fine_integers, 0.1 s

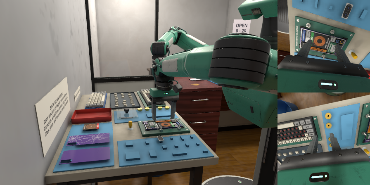R 458 -236 117, 0 0 -100, -2 100 0, 36. L 495 10 62, 0 0 -100, 99 11 1, 71. Base. Camera 692 735 377, -12 -95 -27, -99 13 -1
45827,-23595,11741,323,-31412,-52,3603,49512,1014,6161,20977,23349,67,7060,0,0,0

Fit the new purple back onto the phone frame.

45871,-23586,11734,321,-31409,-33,3603,52836,2946,6175,18654,25267,73,8323,15,-4,-1
